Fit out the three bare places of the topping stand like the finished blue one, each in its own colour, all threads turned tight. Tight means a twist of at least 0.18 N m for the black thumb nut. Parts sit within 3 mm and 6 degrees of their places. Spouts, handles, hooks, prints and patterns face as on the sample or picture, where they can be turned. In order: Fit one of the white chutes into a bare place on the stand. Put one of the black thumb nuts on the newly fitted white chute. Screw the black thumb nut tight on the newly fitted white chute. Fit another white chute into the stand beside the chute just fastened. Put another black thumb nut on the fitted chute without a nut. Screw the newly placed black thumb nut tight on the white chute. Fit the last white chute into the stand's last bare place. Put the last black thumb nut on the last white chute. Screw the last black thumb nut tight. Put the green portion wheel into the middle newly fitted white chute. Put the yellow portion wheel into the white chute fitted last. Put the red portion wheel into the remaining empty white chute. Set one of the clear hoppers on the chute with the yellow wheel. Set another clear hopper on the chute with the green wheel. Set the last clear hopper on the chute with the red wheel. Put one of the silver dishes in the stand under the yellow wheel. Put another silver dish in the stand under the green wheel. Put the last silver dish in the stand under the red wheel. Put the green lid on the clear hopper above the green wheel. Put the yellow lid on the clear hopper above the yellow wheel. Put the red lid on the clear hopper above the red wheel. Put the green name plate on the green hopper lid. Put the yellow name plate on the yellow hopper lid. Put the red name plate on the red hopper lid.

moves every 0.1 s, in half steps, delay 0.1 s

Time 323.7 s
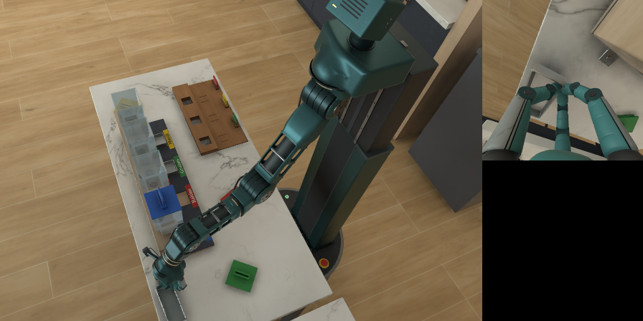C556 R465826343507599484590501543000t500490652i505503651m494503650e528768403

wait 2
R500494500
R500482500e500484500
R500466500e502466500
R500454500e502456500
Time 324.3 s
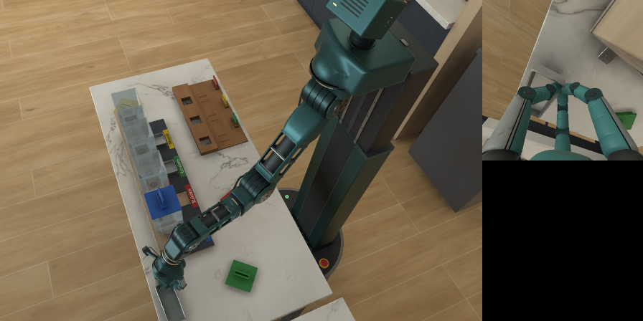C556 R465822343507599484590501543000t500490652i505503651m494503650e528765403

R502446502e502458500
R502450502e500458500
R500454500e500456500
R500460500e500456500
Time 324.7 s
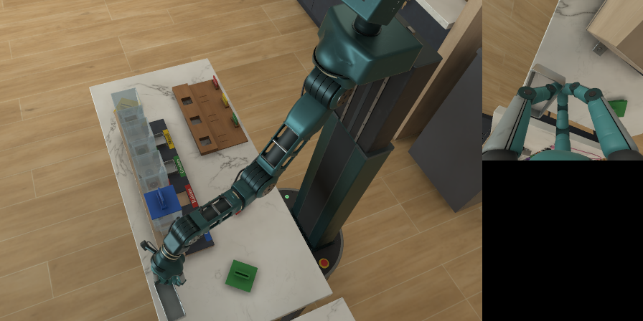C556 R465812344507599484590501543000t500490652i505503651m494503650e528755403

R500462500e500456500
R500474500e500462500
hold
hold
